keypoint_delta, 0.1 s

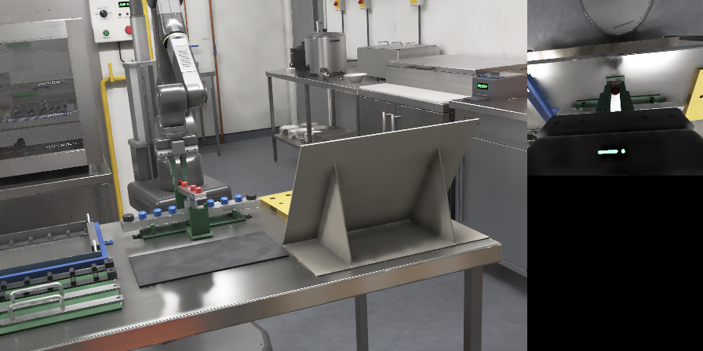R -261 426 1601, 2 100 -5, 94 0 33, 14. Base. Camera 524, -2 26 97, 100 8 0

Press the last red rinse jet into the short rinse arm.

R500502499513500507487500497 B500500500
